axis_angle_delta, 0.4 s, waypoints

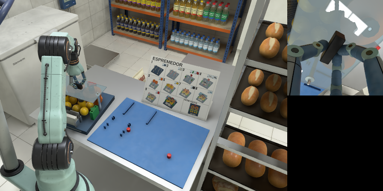R 422 318 178, -2 0 -100, 99 12 -2, 13, tips 0 -21 147, 8 8 142, -7 8 143. Base. Camera -308 -531 1022, 65 37 -66, 50 -87 1

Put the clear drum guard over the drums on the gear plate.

position: 0.0 0.0 -0.1; gripper: 3.1; thumb: 0.0 -0.7 -0.1; index: 1.2 0.5 0.2; middle: -1.4 0.5 0.2
base: 0.0 0.0 0.0
